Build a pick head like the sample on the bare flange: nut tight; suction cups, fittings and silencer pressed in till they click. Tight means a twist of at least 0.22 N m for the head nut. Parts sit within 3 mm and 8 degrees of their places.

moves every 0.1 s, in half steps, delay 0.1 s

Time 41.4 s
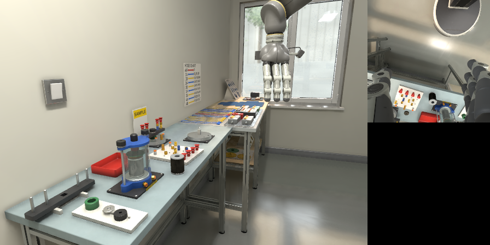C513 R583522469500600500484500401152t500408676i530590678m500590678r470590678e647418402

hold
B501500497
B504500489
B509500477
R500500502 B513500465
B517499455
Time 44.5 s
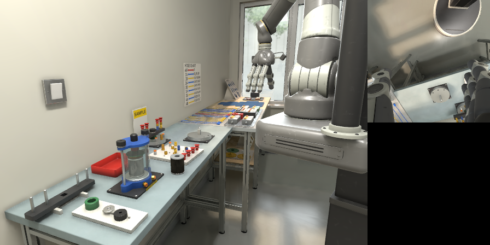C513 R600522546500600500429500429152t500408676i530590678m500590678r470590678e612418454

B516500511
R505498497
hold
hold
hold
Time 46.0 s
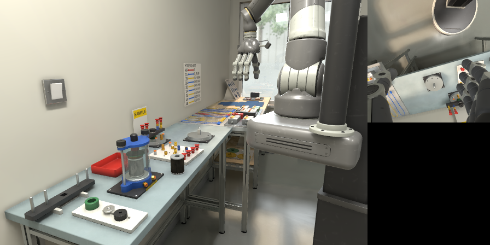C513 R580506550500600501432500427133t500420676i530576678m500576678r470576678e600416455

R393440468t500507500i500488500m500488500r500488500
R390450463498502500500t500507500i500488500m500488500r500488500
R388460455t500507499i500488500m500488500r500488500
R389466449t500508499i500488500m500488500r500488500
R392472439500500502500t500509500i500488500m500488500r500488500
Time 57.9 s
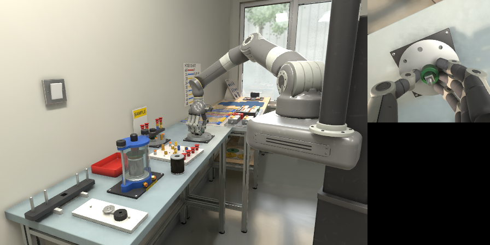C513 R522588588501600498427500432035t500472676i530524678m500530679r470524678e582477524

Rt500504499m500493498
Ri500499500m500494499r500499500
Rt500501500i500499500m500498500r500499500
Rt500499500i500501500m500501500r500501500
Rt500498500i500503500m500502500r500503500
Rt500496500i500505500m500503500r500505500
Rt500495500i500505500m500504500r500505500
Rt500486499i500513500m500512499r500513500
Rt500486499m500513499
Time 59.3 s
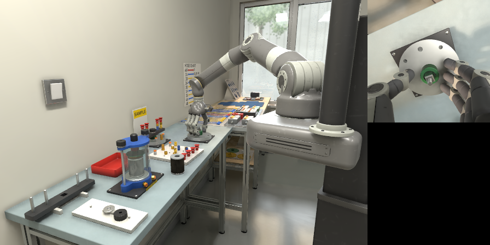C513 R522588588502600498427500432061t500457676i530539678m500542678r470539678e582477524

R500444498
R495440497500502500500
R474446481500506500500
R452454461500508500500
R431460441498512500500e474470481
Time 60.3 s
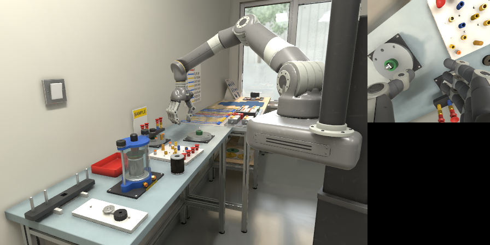C513 R495565564501600498415500448059t500458676i530539678m500540678r470539678e572461514

R414484410500518500500e455486476
R412486407500518502500e455492476
R415488406500520502500e451492473
R418490402500520500500e448492470
R420490401500520500500
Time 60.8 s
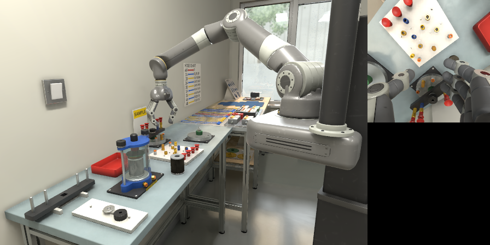C513 R471561538500600499406500465059t500458676i530539678m500540678r470539678e558457507

R420492401500520502500
R423494400500520502500
R425498398500520500500
R427498397500520500500e445508463
R430498393500520500500e448510462
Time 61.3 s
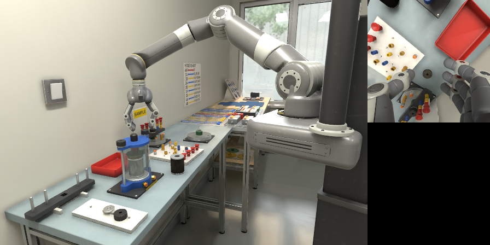C513 R449560510500600499401500484059t500458676i530539678m500540678r470539678e542456496

R433500392500520502500e447512457
R433504392501518502500e444514453
R435506390500518500500
R438506389500520500500
R442510388500520502500
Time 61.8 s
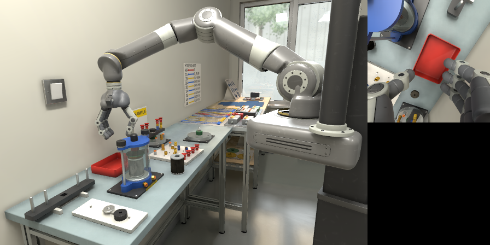C513 R433560483501600499400501501059t500458676i530539678m500540678r470539678e526460483

R443512386501520502500
R444514389502520500500e449534440
R446520387500518500500
R451526386500518502500
R453530387501518502500
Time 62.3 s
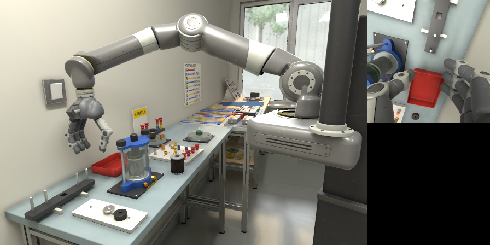C513 R416565449501600500402501522059t500458676i530539678m500540678r470539678e511469466

R457538388501518502500
R460550397500518502500
R469558418500514502500
R478560441500508502500
R488550468500504502500
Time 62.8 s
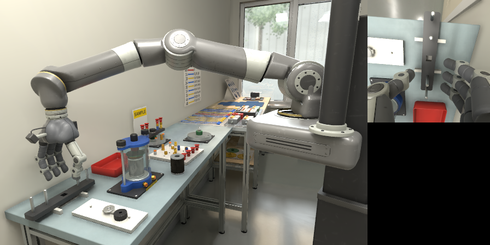C513 R406578422501600500407501537059t500458676i530539678m500540678r470539678e499484445

R494536490
R498518500
hold
hold
hold
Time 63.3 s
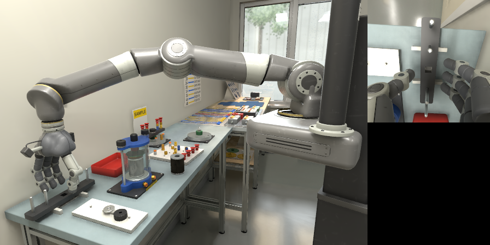C513 R404585419500600500408500538059t500458676i530539678m500540678r470539678e497491441

hold
hold
R502510500
R502522500
R502532500
R500534500
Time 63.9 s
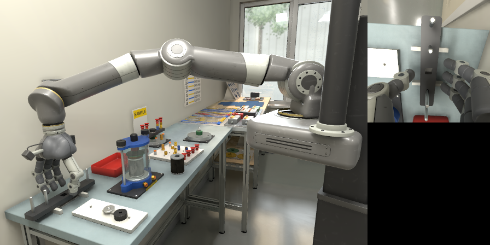C513 R404588419500600500408500538059t500458676i530539678m500540678r470539678e497492441

R500528500
R500516500
R500506500
hold
hold
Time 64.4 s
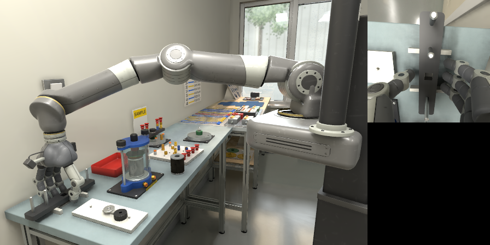C513 R404593419500600500408500538059t500458676i530539678m500540678r470539678e497495441

hold
Rt500505500i500496500m500495500r500496500
hold
Rt500505500i500496500m500495500r500496500
Rt500505500i500496500m500495500r500496500
Rt500505500i500496500m500495500r500496500
Rt500505500i500496500m500495500r500496500
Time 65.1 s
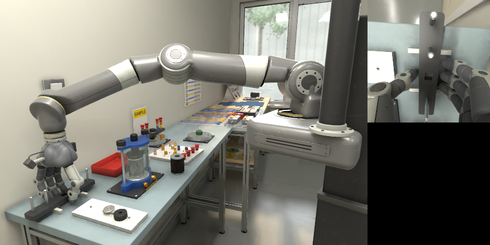C513 R404593419500600500408500538048t500463676i530535678m500534678r470535678e497495441

Rt500505500i500496500m500495500r500496500
Rt500505500i500496500m500495500r500496500
Rt500505500i500496500m500495500r500496500
Rt500499500i500496500m500501500r500496500
Rt500501499i500501500m500499499r500501500
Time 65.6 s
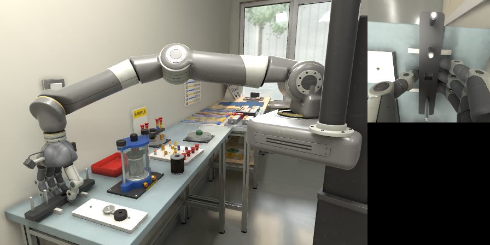C513 R404593419500600500408500538037t500468676i530529678m500529678r470529678e497495441

Rt500510497i500497499m500495498r500497499
Rt500520494i500492498m500490498r500493498
Rt500525491i500488497m500487497r500488497
R500490500m500487497
R500476502i500488497m500486496r500488497e502490507
R500462515e504482516
R501456537
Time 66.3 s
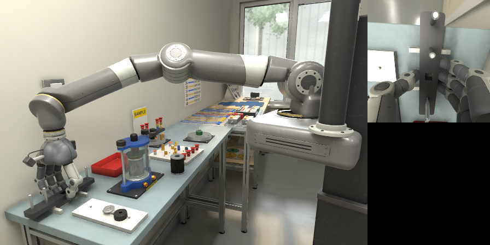C513 R404591419500600500408500538034t500471675i530528678m500528678r470528678e497494441

R503456567
R508462597
R513468617
R520472623
R529476621
